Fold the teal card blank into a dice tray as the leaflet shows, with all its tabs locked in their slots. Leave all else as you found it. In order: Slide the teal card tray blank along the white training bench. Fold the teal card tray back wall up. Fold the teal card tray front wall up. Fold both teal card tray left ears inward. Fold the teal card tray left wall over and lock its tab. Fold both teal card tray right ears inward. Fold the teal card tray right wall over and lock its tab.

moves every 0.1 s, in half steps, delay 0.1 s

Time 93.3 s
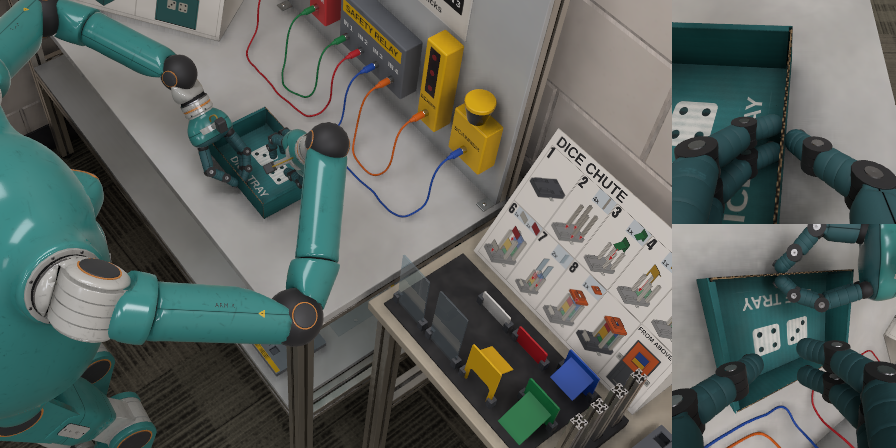C554 R487850536465579551455438564025t500477645i512519646m488518646e496833438 L462876540544571445420504440005t500511645i512489646m488490646e368822602

R497476484505504503500 L499458499t500510500i500491500m500490500
R495478483505504503500t500499500i500503500m500503500 L499438499t500502501i500497501m500497501
R496476477507508505500t500497500i500503500m500504500 L494424511497498500500t500507500i500491500m500492500
R493474471508510506500t500499500i500501500m500502500 L483418526497496500500t500502500i500497500m500498500
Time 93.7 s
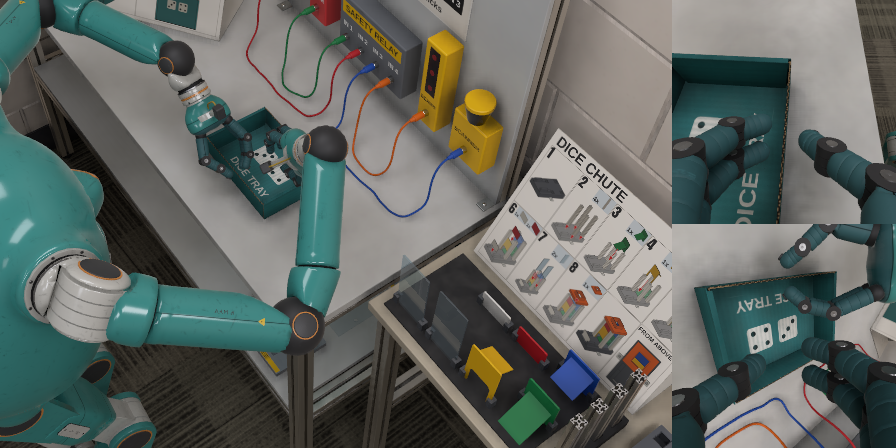C554 R486844532465575556459434563028t500477645i512522647m488522646e496833433 L461863541545570445421503439022t500520646i512482647m488481646e367816603

R492476467509510508500t500496500i500504500m500504500 L471426545496492498500t500508500i500492500m500492500
R492482470511510506500t500498500i500502500m500502500 L461438559495488497500t500502500i500498500m500498500
R493486471510510505500t500495500i500506500m500505500 L455450570493486498500t500507500i500493500m500493500e420456507
R493488471508510506500t500498500i500502500m500502500 L453458574493486498500t500501500i500498500m500498500
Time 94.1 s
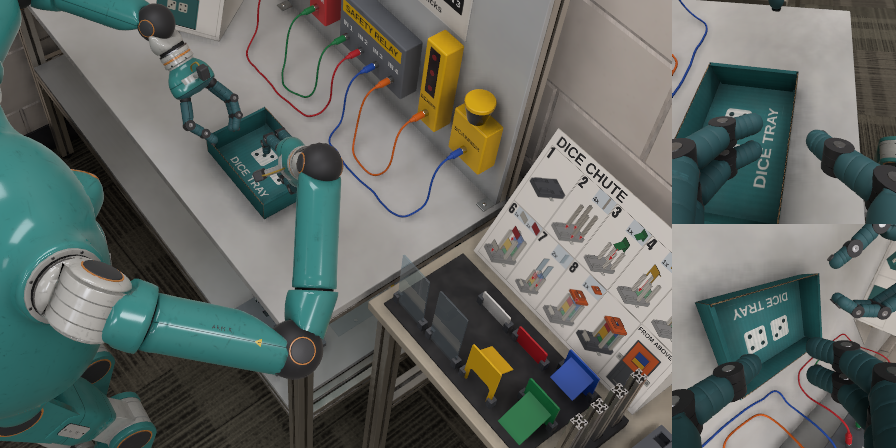C554 R484840525467570564467428561035t500473646i512525647m488525646e495835423 L454849554551568447426502433034t500526645i512476647m488475646e352806606

R494492473508508506500t500495500i500505500m500505500 L452466578493486498500t500506500i500494500m500494500
R496494474508508506500 L452474578493486498500t500504500
R495496483505506503500 L466482555495490497500i500496500
L486494523
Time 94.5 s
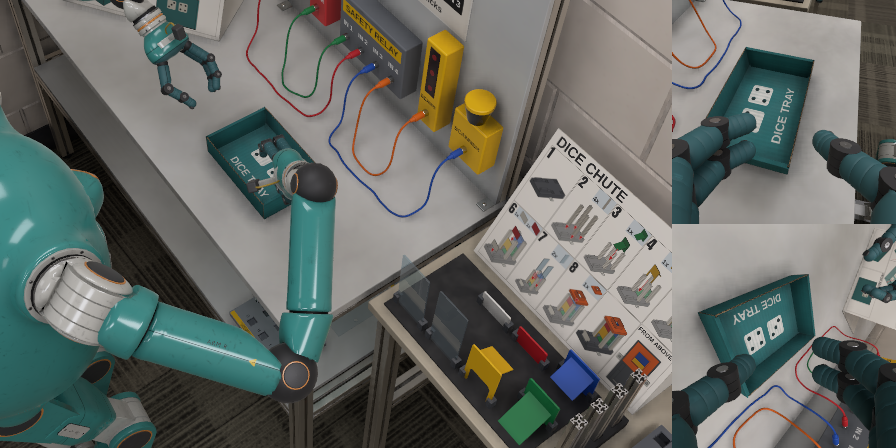C554 R483838520469565570473424559044t500469646i512530647m488530647e493838415 L444842569557564449433500425044t500531646i512470647m488470646e336799604

Ri500501500
hold
hold
hold
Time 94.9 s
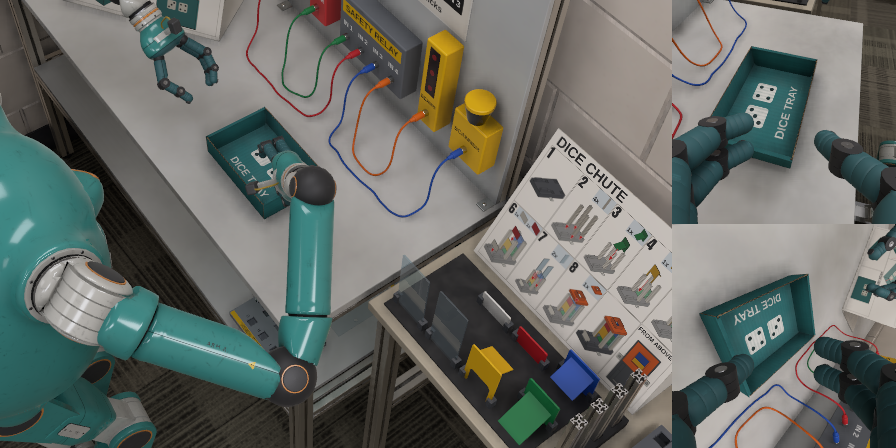C554 R483838520469565570473424559045t500469646i512530647m488530647e493838415 L444842569557564449433500425045t500532646i512470647m488470646e336799604

R500500500
hold
hold
hold
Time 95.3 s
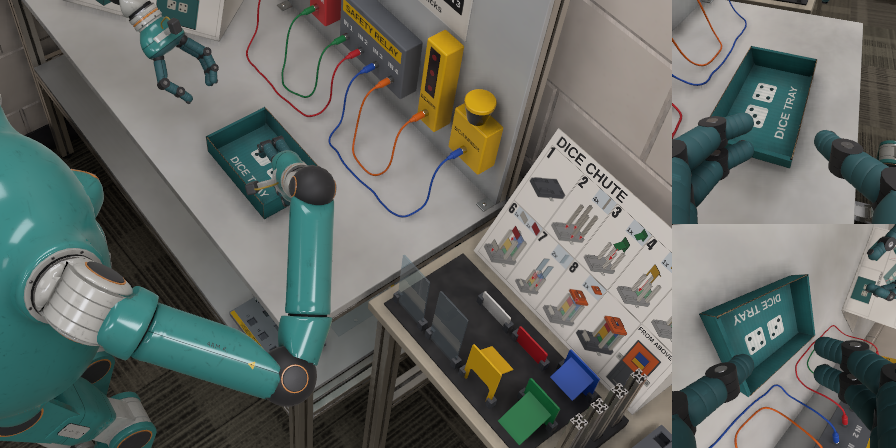C554 R483838520469565570473424559045t500469646i512530647m488530647e493838415 L444842569557564449433500425045t500532646i512470647m488469646e336799604

hold
hold
hold
hold
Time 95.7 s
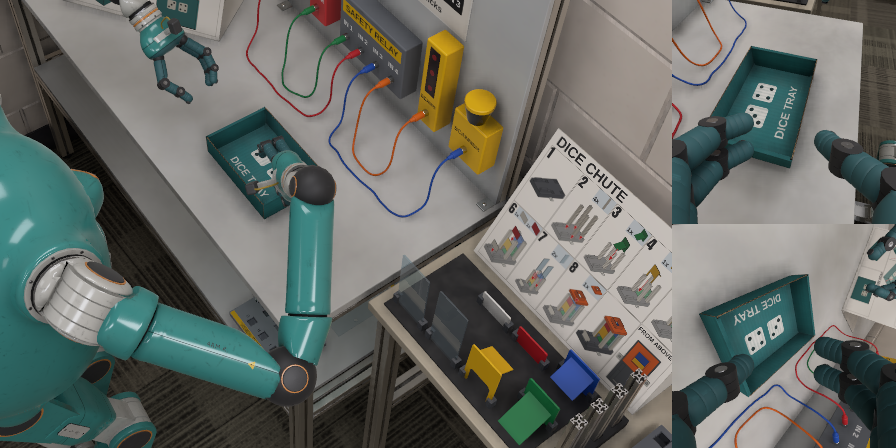C554 R483838520469565570473424559045t500469646i512530647m488530647e493838415 L444842569557564449433500425045t500532646i512470647m488469646e336799604

done
